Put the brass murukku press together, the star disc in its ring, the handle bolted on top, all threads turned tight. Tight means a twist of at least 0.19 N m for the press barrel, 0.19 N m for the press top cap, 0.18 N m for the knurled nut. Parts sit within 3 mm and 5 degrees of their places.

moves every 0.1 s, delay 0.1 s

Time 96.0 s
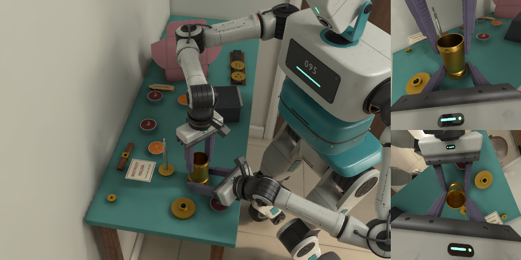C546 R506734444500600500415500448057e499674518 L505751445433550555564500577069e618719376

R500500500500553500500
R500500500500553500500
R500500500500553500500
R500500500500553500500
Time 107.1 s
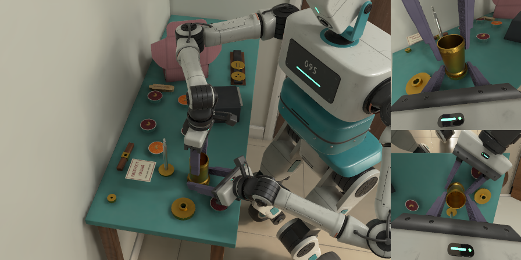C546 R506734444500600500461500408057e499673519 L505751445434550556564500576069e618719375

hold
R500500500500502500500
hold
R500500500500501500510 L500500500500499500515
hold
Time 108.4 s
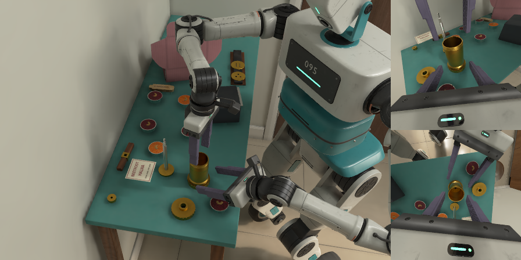C546 R506718446493600494456491411067e497665523 L516741436434554552562500579084e627711368

R504492540491500510500 L503457501492495489500
R502504548493500508500 L491456509491494488500
R501510550495500505500 L483459513492494488500
R499512552499500501500 L477462515493494488500
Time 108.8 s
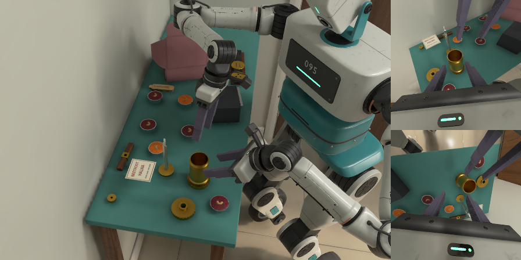C546 R508717463481597483458476412067e496666541 L515724438440569541556500583051e614706367

R497511553502500498500 L473464515493494488500
R495508554506500494500 L470467515493494488500
R494505555509500491500 L467471515493494488500
R491502554511500489500 L463482513493494488500
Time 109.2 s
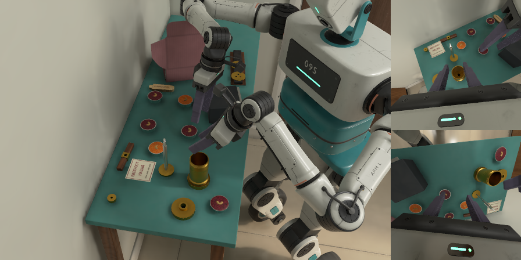C546 R506721486485598486457481412067e501669565 L502709445451582528548499588045e584692376

R489498552511500488500 L462493512494495489500
R488495541508500491500 L468508509496496493500
R490494529505500496500 L478518506498498497500
R494496515 L488515502
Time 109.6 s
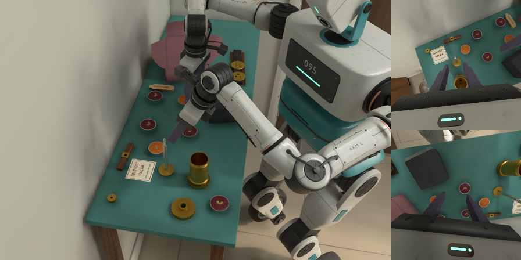C546 R502720506500600499456499410067e508669579 L488708450462591518542500591045e566679392

hold
L499501500
R500500500
hold
hold
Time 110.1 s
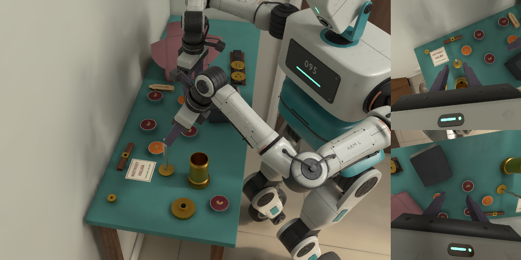C546 R501719509500600500456500410067e509668582 L486711450462591518542500591045e565680395

hold
L495512503
L491524506
L489530507
L488529506
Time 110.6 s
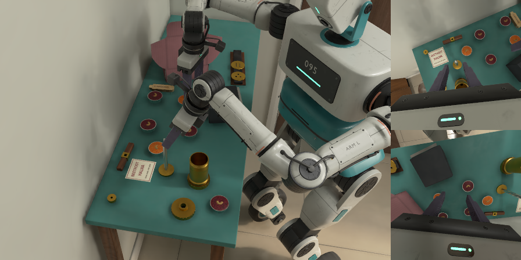C546 R501719509500600500456500410067e509668582 L484716452462591518542500591045e565682396

L490523504
L493515503
L497508501
hold
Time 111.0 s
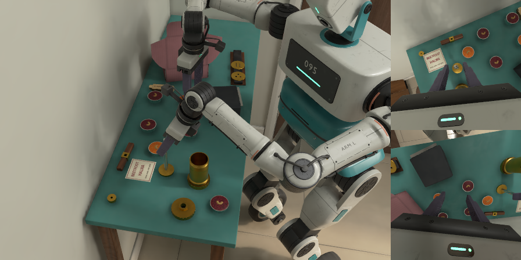C546 R501719509500600500456500410067e509668582 L480727454462591518542500591045e564686399

hold
L500500500500500500460
L500500500500500500460
L500500500500500500460
hold
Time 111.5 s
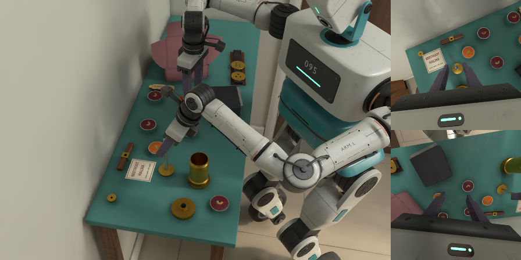C546 R501719509500600500456500410067e509668582 L480727454462591518542500591029e564686399

L500500500500500500471
hold
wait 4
L501483499500502500500
L502466498500506500500
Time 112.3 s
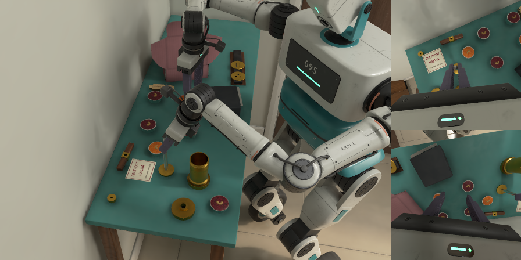C546 R501719509500600500456500410067e509668582 L480726454462591518542500591012e564685399

L506454494500511500500
L511450488500516500500
L516449482500518501500
L521454480500519501500
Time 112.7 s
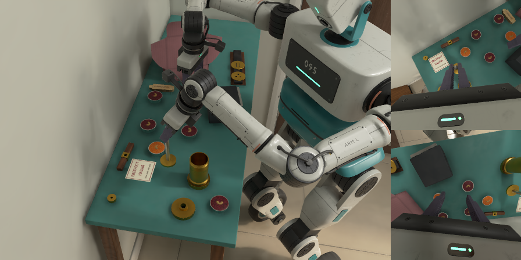C546 R501719509500600500456500410067e509668582 L482709451466591523556500583012e563677396

L526464477500518500500
L528476475500516500500
L522495480500510500500
L515511488500505500500
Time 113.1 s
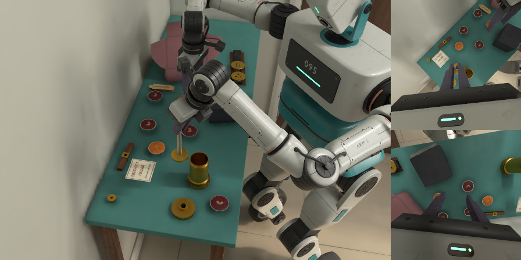C546 R501719509500600500456500410067e509668582 L494693440473591532577501564012e570671386

L507512496
L502505499
hold
L500500500
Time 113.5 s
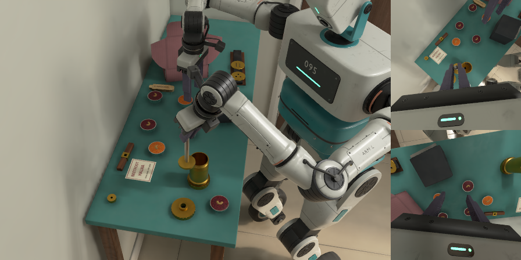C546 R501719509500600500456500410067e509668582 L497697438474591533579500562012e571674384

hold
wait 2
L510499507e500505500
L518499514
L520500516
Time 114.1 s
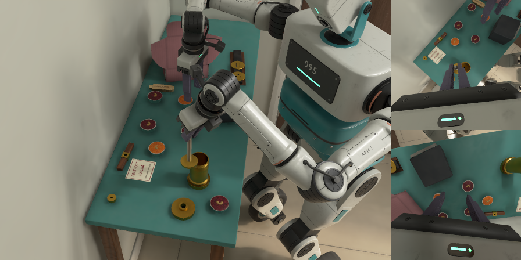C546 R501719509500600500456500410067e509669581 L501697441473591533579501562012e572676384

L517500513
L511503508
L505505504
L501508501
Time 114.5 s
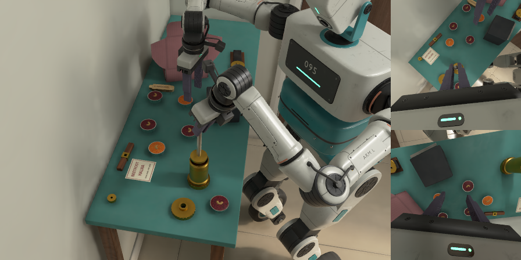C546 R501719509500600500456500410067e509668581 L506698444474591533578500562012e573678382

L500511500
L500517500
L500523500
L500534500
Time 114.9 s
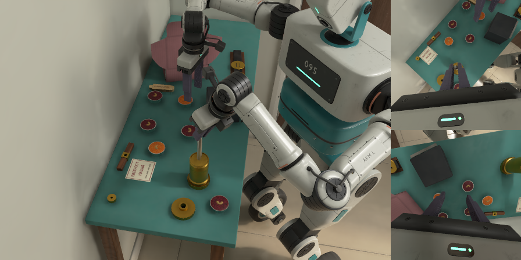C546 R501719509500600500456500410067e509668581 L506705445473590533579501562012e575682382

L500542500
L500540499
L500534499
L500525500
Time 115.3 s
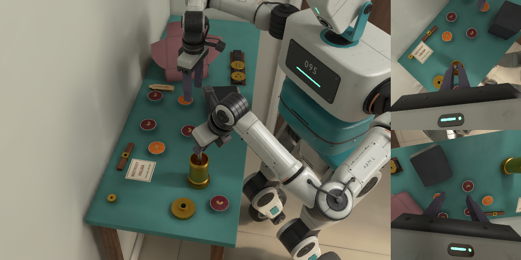C546 R501719509500600500456500410067e509668582 L506720445473590533579500562012e578690380

L500517500
L500509500
hold
hold
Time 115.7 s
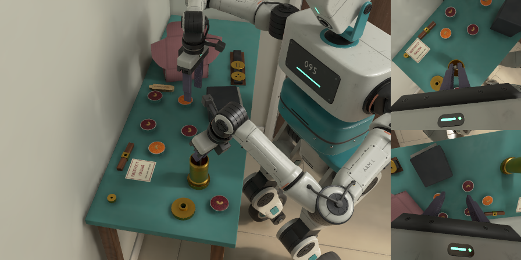C546 R501719509500600500456500410067e509669582 L506725445473591533579500562012e579692380

hold
L500501500500500500518
hold
hold
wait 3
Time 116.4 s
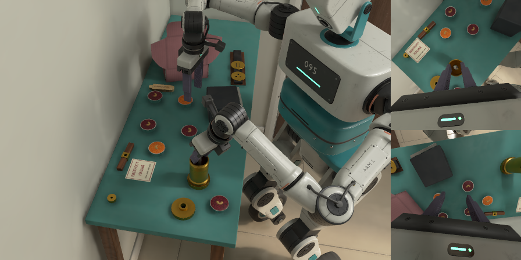C546 R501719509500600500456500410067e509668581 L506725445473591533579500562030e579692380

L501492498
L503477496
L504465494501500500540
L505462493502499501540
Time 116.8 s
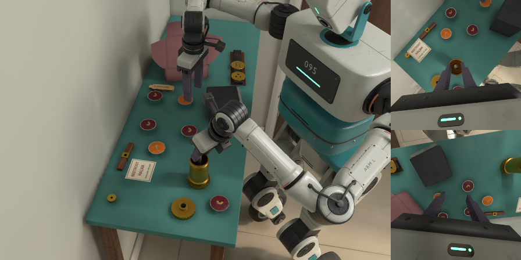C546 R501719509500600500456500410067e509668581 L507719443473590533579500562030e579688379

L506472493504498503540
L509490492506498505540
L509509492508497507540e528524486
L509522493510495509540e539536486
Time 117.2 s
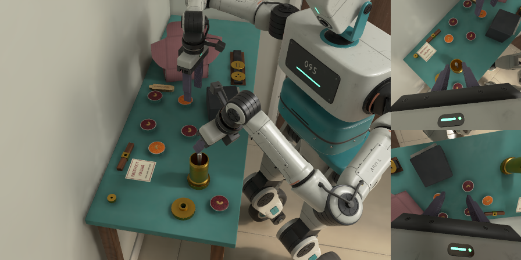C546 R501719509500600500456500410067e509668582 L510710440467586539577500564060e586691374

L508530494512494510520
L507533495512495511500
L506534496512495511500
L505534497511494512500
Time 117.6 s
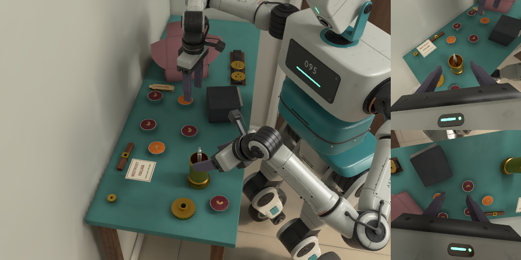C546 R501719509500600500456500410067e509668582 L513723438451572549571500570090e608707370

L503534498511494512500
L502533499511495512500
L500531501508496510500
L498527503504497506500
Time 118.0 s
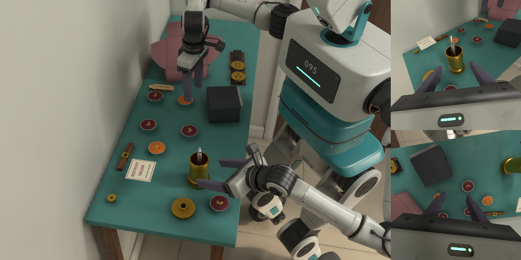C546 R501719509500600500456500410067e509668582 L514738437436554555565500576090e627718373

L497518503
L498509502
hold
hold
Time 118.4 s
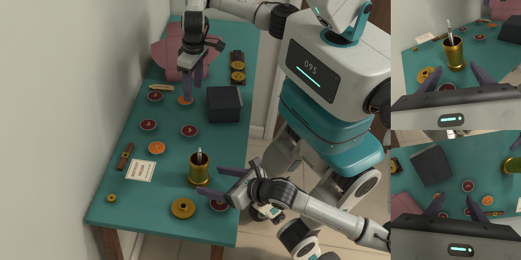C546 R501719509500600500456500410067e509668582 L513744438433550555564500577090e628720374

hold
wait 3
L493505506
L486510512
L484511513
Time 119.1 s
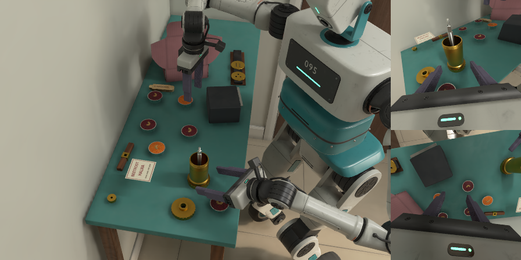C546 R501719509500600500456500410067e509668582 L511746440433550555564500577090e625722377

L486510511
L488509510
L491507507
L496503504
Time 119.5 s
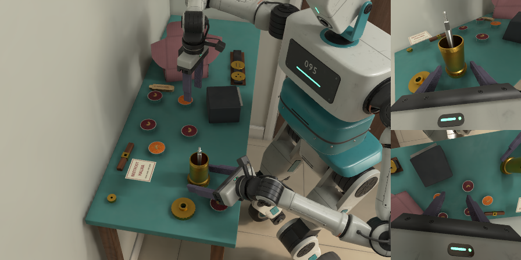C546 R501719509500600500456500410067e509668581 L506750444433550555564500577090e621724380

L499501501
hold
L500500500501500500460
L500500500501500500460
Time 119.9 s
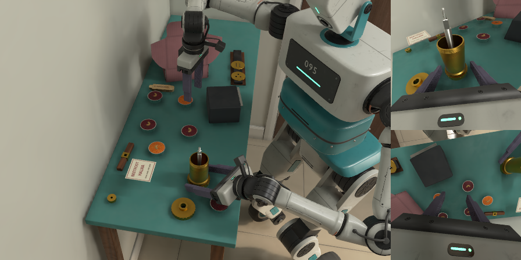C546 R501719509500600500456500410067e509668581 L505751445433550555564500577090e620725381

L500500499500500500460
hold
hold
L500500500500500500460
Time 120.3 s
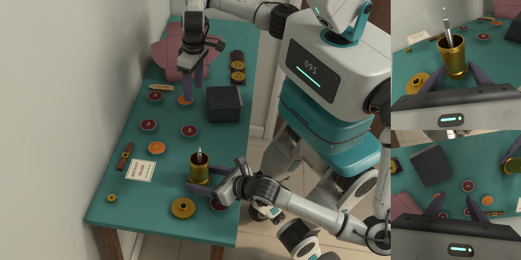C546 R501719509500600500456500410067e509668582 L505751445433550556564500577069e620725381

L500500500500500500490
L500500500500500500490
L500500500500500500490
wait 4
R490495492496499503525
R481491481493498507500
R479491465490497510500
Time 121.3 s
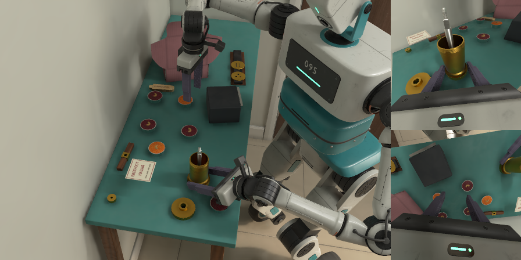C546 R500719507498600498457497410067e509668582 L505751445433550556564500577069e620725381

R480493451489496511500e488499480
R483496445489496512500e486497473
R486497443490496511500e485500469
R490499443492496510500
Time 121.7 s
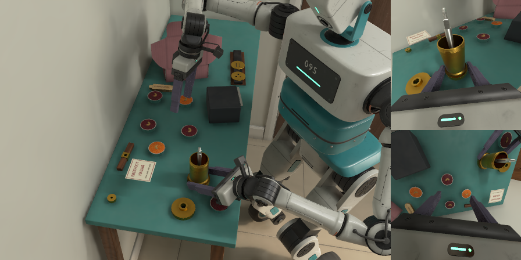C546 R490715486481596481465475410092e503668569 L505751445433550555564500577069e620725381

R492501443494496508500
R494502444496496506500
R496504445498496503500
R498505445500496501500
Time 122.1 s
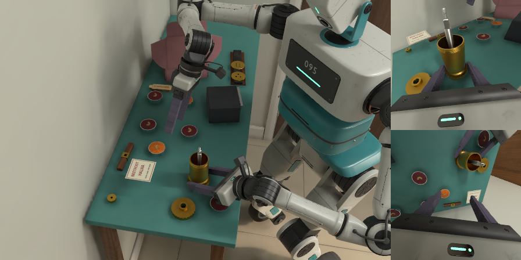C546 R486716461473592473473466410092e497669549 L505751445433550555564500577070e620725381

R500507446503496499500
R502509447506496497500
R504511448508496495500
R507514451509496493500
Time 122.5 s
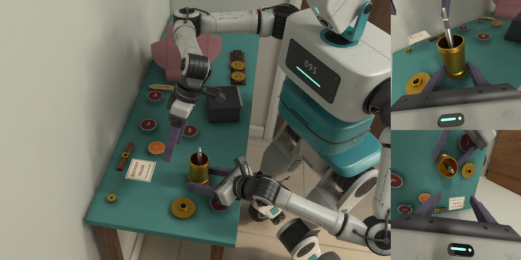C546 R486719437478595478478473406092e498668522 L505751445433550555564500577070e620725381

R510518454510496491500
R512525463510496490500
R515531472510496490500
R514534483509497492500
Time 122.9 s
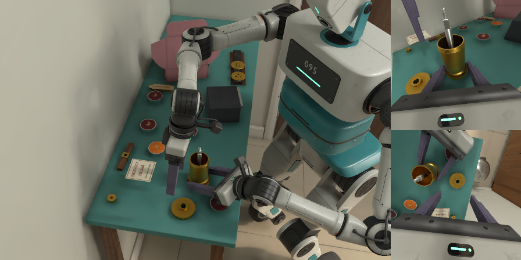C546 R490726421491599490480488403092e505669501 L505751445433550555564500577070e619725381

R511535494506498495500
R506528500503499497500
R502514501
hold
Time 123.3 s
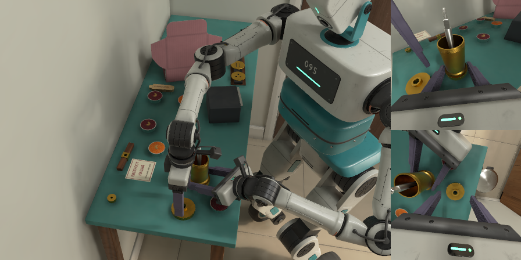C546 R495741416500600500483500401092e514674489 L505751445433550555564500577070e620725381

hold
hold
hold
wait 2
R500510501
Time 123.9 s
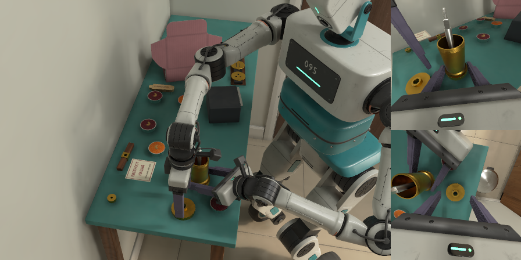C546 R495741416500600500483500401092e514674489 L505751445434550555564500577070e620725381

R500520502
R500523501
R500520501
R501516500
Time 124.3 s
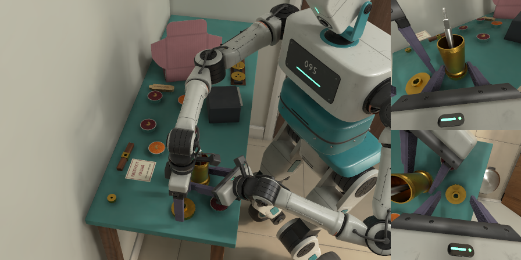C546 R495749417500600500483500401092e514679489 L505751445433550555564500577070e620725381

R500512500
R500507500
hold
hold
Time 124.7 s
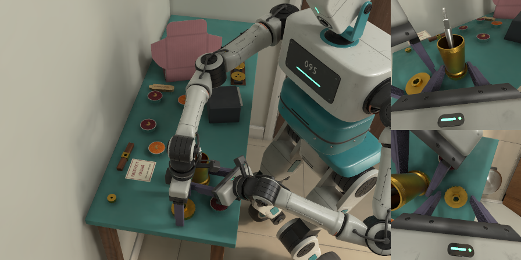C546 R495753417500600500483500401092e514680489 L505751445433550555564500577070e620725381

R500500500500500500460
R500500500500500500460
R500500500500500500460
hold
R500500500500500500460
R500500500500500500490
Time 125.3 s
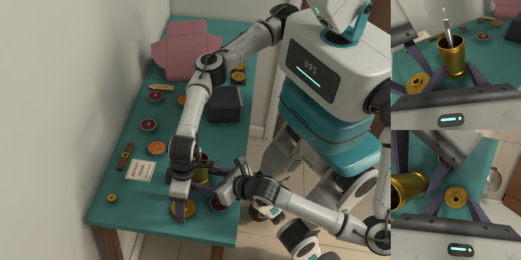C546 R495753417500600500483500401069e514680489 L505751445433550555564500577070e620725381

R500500500500500500490
R500500500500500500490
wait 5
R500484500500497500500
R500467501500493500500
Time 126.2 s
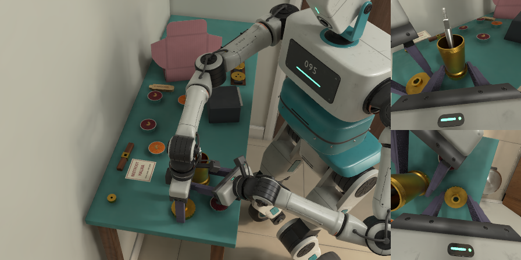C546 R495751417500600500485500401069e514679490 L505751445433550555564500577070e620725381

R502455505500488500500
R504451509500483500500
R506450513500481500500
R508451517501481499500
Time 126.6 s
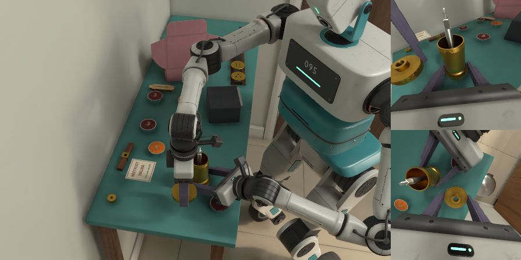C546 R496730421500600499508499400069e509669495 L505751445433550556564500577070e620725381

R509454521501481499500
R509455523501481500500
R511458527501481500500
R513462530500481499500e490471528
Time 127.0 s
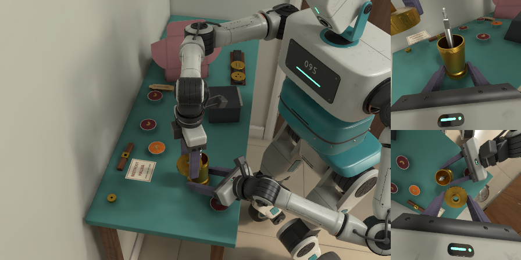C546 R501711431499600500536500407069e504660504 L505751445433550556564500577070e620725381

R513475532500482499500e490473532
R513491531501485499500e491488530
R509511522501490499500
R505523512501495499500
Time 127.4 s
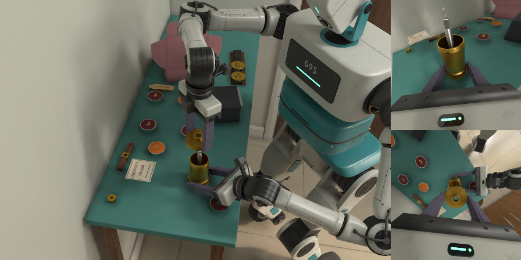C546 R506706443500600500556500417069e500654516 L505751445433550556564500577070e620725381

R502519504501498500500
hold
R500500500500500500500
hold
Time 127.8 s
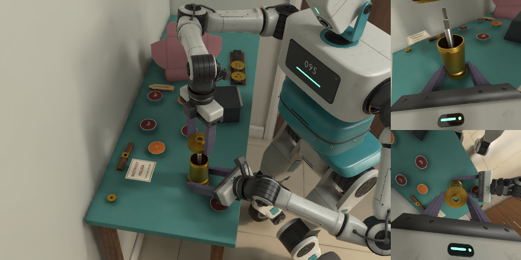C546 R506711444500600500558500419069e500657517 L505751445433550556564500577070e620725381

hold
R500500500
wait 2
R500509500
R499519499
R499525499
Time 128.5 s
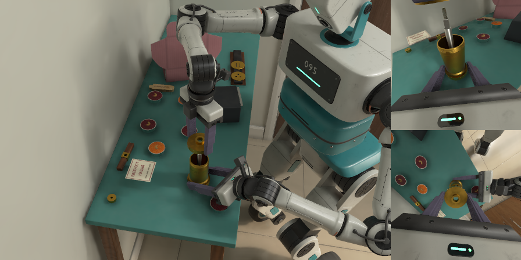C546 R506714444500600500558500419069e499659518 L505751445433550556564500577070e620725381

R500526500
R501524500
R500520500
R500515500
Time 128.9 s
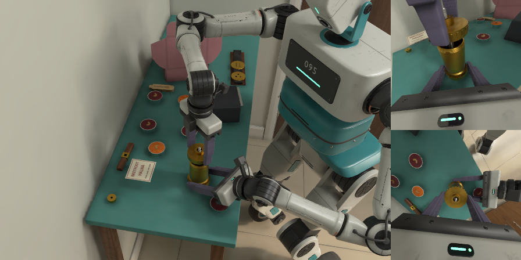C546 R506724444500600500558500419069e499663518 L505751445433550556564500577070e620725381

R500511500
R500506500
hold
R500502500
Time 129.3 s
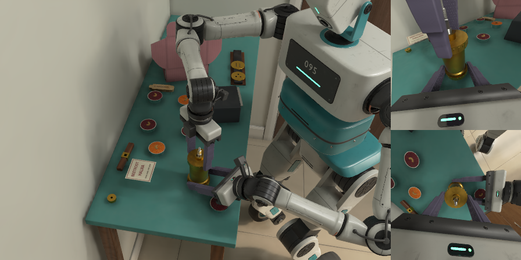C546 R506728444500600500558500418069e499666518 L505751445433550555564500577070e620725381

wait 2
R500502500500522500500
R500502500500545500500
R500502500500553500500
R500502500500553500500
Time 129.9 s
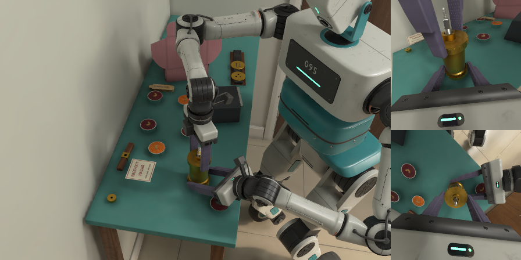C546 R506728444500600500529500404069e498666519 L505751445433550555564500577070e620725381

R500502500500553500500
R500502501500554500500
R500502501500554500500
R500502501500554500500
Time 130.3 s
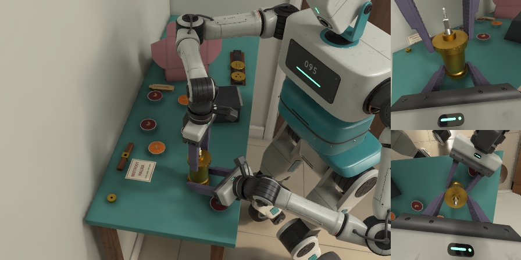C546 R506728444500600500443500418069e498665519 L505751445433550555564500577070e620725381

R500502501500554500500e500496500
R500502501500554500500
R501502501500554500500
R501501501500553500500
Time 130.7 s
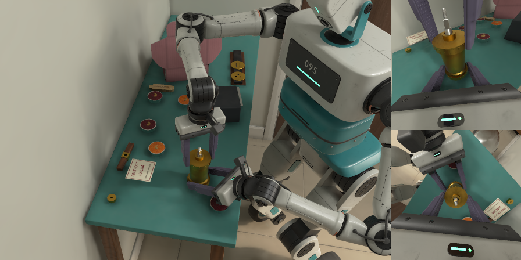C546 R506728444500600500401500484069e498664519 L505751445433550555564500577070e620725381

R501501501500553500500
R501501500500554500500
R501501500500554499500
R501501500500554499500
